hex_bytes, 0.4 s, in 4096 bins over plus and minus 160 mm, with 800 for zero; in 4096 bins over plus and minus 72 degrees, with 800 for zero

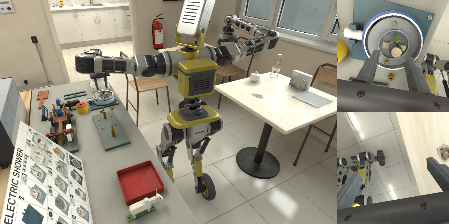R 400 456 1479, 0 100 0, 94 0 34, 110. L -418 588 1201, 0 100 0, 89 0 45, 44. Base. Camera 697, 0 54 84, 100 1 0

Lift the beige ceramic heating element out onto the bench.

8008008008008008000008328069658007FF7F99A5800800800
